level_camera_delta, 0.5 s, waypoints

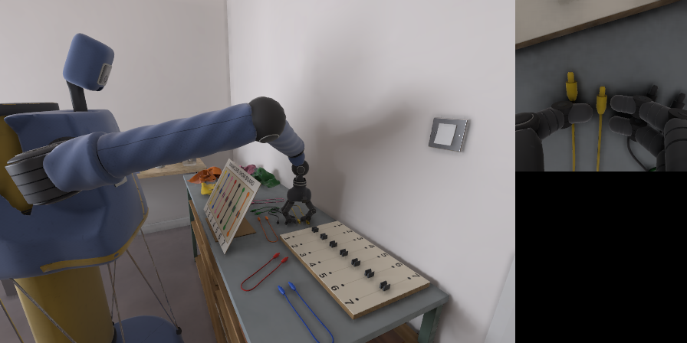R 186 564 1033, 0 100 0, -100 0 -7, 21, tips 0 -22 158, 15 21 160, -15 21 160. Base. Camera 566, 0 29 96, 100 1 0

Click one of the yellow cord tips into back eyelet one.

R500503498500500500485t500507500i500492500m500492500 B500501500
